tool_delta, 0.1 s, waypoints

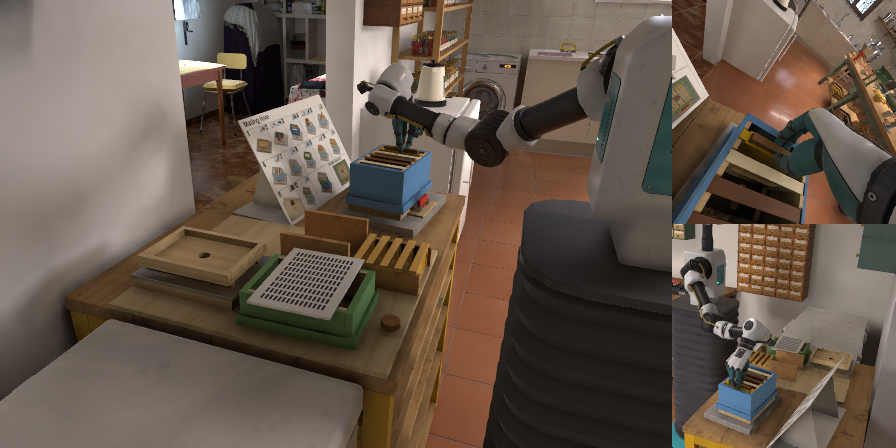R 193 401 1397, 1 100 1, 52 -1 86, 8, tips 15 36 124, 24 58 125, 6 59 125, -10 43 56, -22 42 51. Base. Camera 572, 1 42 91, 100 -1 0

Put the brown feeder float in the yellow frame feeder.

R500500500500500500492t502513495i499493497m500494497r501499500l501500500 B500500500
